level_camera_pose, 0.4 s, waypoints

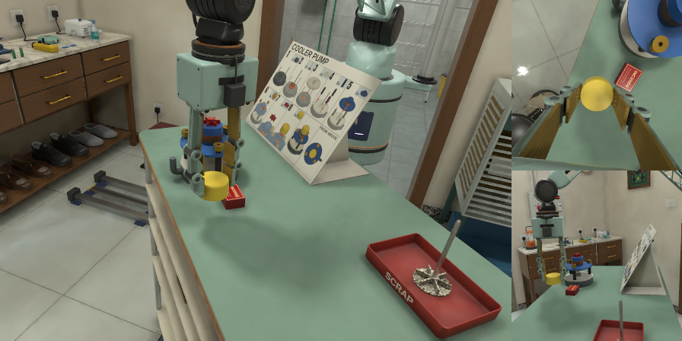R -53 394 634, -1 100 -2, 76 2 65, 62. Camera 499, 4 50 86, 100 -8 0
R487599408499600498576502565062

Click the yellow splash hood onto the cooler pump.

R483576439500600500576500565052
